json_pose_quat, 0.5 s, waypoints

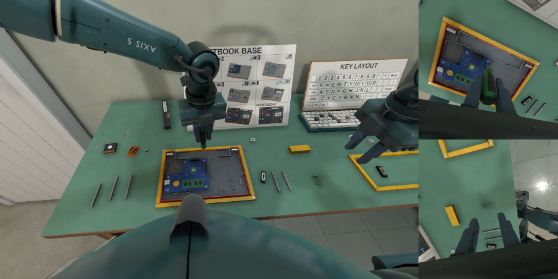R 325 -393 975, 0 0 -100, -100 0 0, 34. L 432 -17 953, 1 0 -100, 19 -98 1, 22. Base. Head -5 48. Camera 108 -7 1298, 67 -6 -74, -9 -100 0
{"right": {"position": [0.325, -0.393, 0.975], "rotation": [0.002, -0.708, 0.706, -0.001], "gripper": 0.034}, "left": {"position": [0.432, -0.017, 0.953], "rotation": [0.002, 0.995, 0.096, 0.004], "gripper": 0.022}, "base": [0.000, 0.000, 0.000], "head": [-0.085, 0.837]}

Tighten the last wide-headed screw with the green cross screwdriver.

{"left": {"position": [0.431, -0.014, 0.952], "rotation": [0.002, 0.876, -0.483, 0.002], "gripper": 0.000}}
